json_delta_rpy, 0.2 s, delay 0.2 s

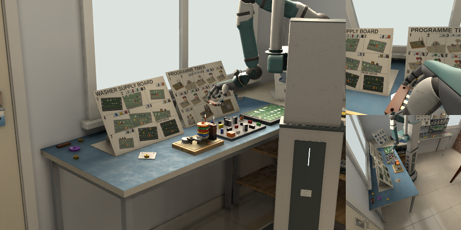R 2 455 949, -52 42 -74, 63 78 0, 44, tips 16 6 125, 15 84 125, 7 45 63. Base. Camera -2288 40 1625, 92 25 -31, 26 -97 -1

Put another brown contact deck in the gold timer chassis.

{"arm": {"grip": 0.30}, "base": {"forward": 0.1, "left": 0.0, "turn_left": 4.4}}
